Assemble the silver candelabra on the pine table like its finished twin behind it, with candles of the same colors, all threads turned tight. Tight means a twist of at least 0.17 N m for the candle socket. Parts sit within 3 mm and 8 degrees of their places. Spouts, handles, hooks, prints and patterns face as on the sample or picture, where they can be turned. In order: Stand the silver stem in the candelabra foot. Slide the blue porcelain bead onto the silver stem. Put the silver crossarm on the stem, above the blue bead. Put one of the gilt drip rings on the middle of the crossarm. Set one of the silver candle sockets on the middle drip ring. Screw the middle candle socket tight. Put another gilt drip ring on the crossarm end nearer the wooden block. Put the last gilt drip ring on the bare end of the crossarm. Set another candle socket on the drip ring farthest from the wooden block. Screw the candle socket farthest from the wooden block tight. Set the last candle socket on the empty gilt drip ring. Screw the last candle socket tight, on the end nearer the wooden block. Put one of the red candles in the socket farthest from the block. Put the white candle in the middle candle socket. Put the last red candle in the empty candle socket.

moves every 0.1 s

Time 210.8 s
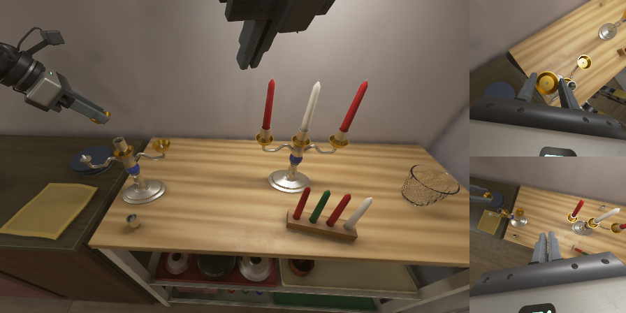C543 R506522320477583550591500541005e590491289 L422561352543583536564500423043e382529264 E495543

B500500557
B500500546
L501500501 B500500534
B500500520
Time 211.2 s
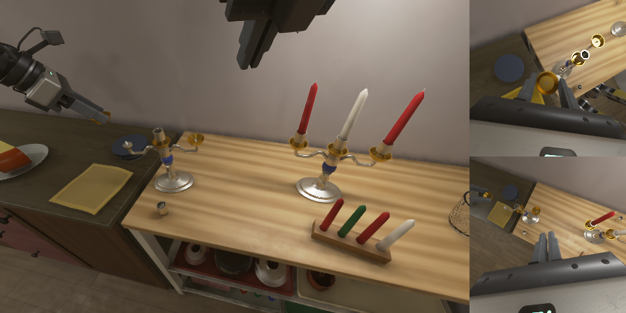C543 R506521320477583550591500541005e590491289 L422561352543583536564500423043e382529264 E495543

R501500500 L502500501
hold
hold
hold
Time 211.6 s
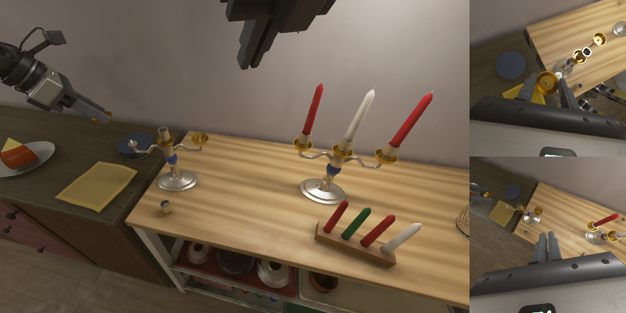C543 R506521320477583551591500541005e590491289 L423561353543583536564500423043e382529264 E495543

R500500500
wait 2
L501505496500503500500
L501511491500506500500
L502516487500508500500
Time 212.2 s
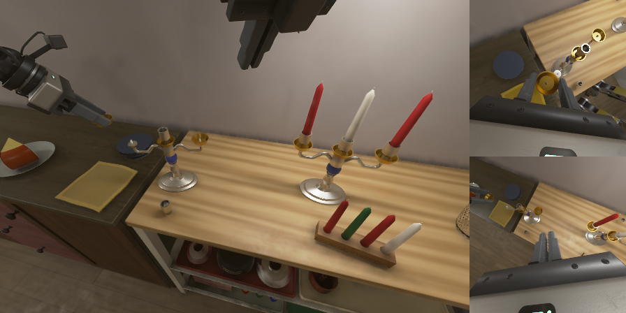C543 R507521320477583550591500541005e590491289 L423564351545583534560500420043e381530263 E495543

L503518485500510500500
L502517486500509500500
L501513490500507500500
L501508493499505500500
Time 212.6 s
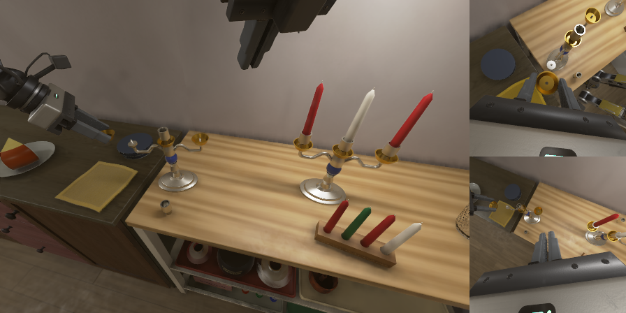C543 R507521320477583550591500541005e590491289 L424571345548583528549500413043e380532260 E495543

L501504496
L500502499500501500500
L500501500
hold
